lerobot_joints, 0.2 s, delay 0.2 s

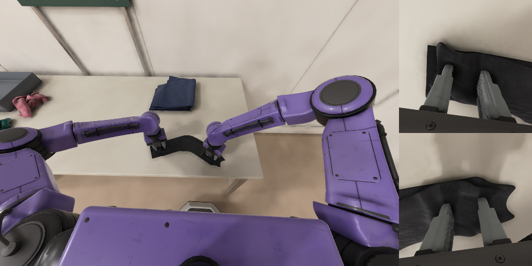R joints 109 13 45 108 -67 -54 -49, 406 -48 837, 1 1 -100, -54 -84 -1, 35. L joints 84 57 71 112 -78 -85 -75, 439 232 840, -1 3 -100, 38 -92 -4, 35. Torso joints 782. Base. Head 3 57. Camera 120 4 1485, 54 3 -84, 5 -100 0
{"right_j1.pos": 109.4, "right_j2.pos": 12.8, "right_j3.pos": 44.6, "right_j4.pos": 107.9, "right_j5.pos": -67.0, "right_j6.pos": -53.7, "right_j7.pos": -49.2, "right_grip.pos": 38, "left_j1.pos": 84.4, "left_j2.pos": 56.6, "left_j3.pos": 71.3, "left_j4.pos": 111.6, "left_j5.pos": -77.8, "left_j6.pos": -85.1, "left_j7.pos": -74.9, "left_grip.pos": 38, "t1.pos": 782.1, "forward.pos": 0.0, "left.pos": 0.0, "turn_left.pos": 0.0, "pan.pos": 2.9, "tilt.pos": 57.2}

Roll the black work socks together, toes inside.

{"right_j1.pos": 110.3, "right_j2.pos": 13.9, "right_j3.pos": 43.8, "right_j4.pos": 109.8, "right_j5.pos": -67.9, "right_j6.pos": -53.1, "right_j7.pos": -48.8, "right_grip.pos": 45, "left_j1.pos": 84.4, "left_j2.pos": 59.5, "left_j3.pos": 71.6, "left_j4.pos": 113.0, "left_j5.pos": -77.9, "left_j6.pos": -83.4, "left_j7.pos": -77.5, "left_grip.pos": 45, "t1.pos": 782.1, "forward.pos": 0.0, "left.pos": 0.0, "turn_left.pos": 0.0, "pan.pos": 2.9, "tilt.pos": 57.2}
